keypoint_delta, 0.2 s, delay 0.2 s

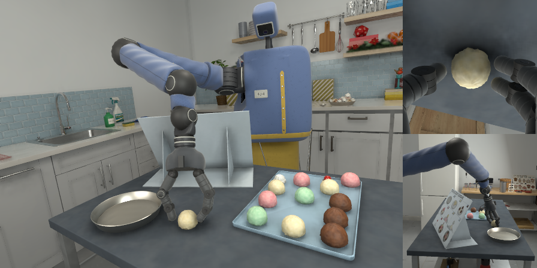R -71 337 589, -5 94 -34, 99 -1 -16, 59, tips 0 -42 177, 15 40 178, -15 40 178. Camera 371, -2 20 98, 100 9 0

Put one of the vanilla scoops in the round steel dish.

R500499500505500499496501501t500504500i500496500m500496500
